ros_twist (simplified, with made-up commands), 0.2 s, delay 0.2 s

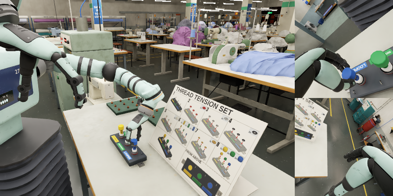R 468 -311 1224, 0 0 -100, 100 0 0, 81, tips 13 -10 103, 18 89 104, 3 90 105. L 504 88 883, -1 -1 -100, 57 82 -2, 23, tips 12 -21 104, 20 -57 105, 6 -56 106. Base. Camera 664 -575 1336, -14 92 -37, 99 15 -1

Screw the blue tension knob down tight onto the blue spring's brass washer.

right_twist: {linear: {x: 0.000, y: 0.000, z: 0.000}, angular: {x: 0.00, y: 0.00, z: 0.00}}
right_gripper: {position: 0.081}
right_thumb: {thumb_x: 0.000, thumb_y: 0.000, thumb_z: 0.000}
right_index: {index_x: 0.000, index_y: 0.000, index_z: 0.000}
right_middle: {middle_x: 0.000, middle_y: 0.000, middle_z: 0.000}
left_twist: {linear: {x: 0.003, y: 0.000, z: -0.001}, angular: {x: 0.00, y: -0.02, z: 1.85}}
left_gripper: {position: 0.028}
left_thumb: {thumb_x: 0.000, thumb_y: 0.000, thumb_z: 0.000}
left_index: {index_x: 0.000, index_y: 0.000, index_z: 0.000}
left_middle: {middle_x: -0.001, middle_y: -0.006, middle_z: -0.004}
cmd_vel: {linear: {x: 0.000, y: 0.000}, angular: {z: 0.00}}
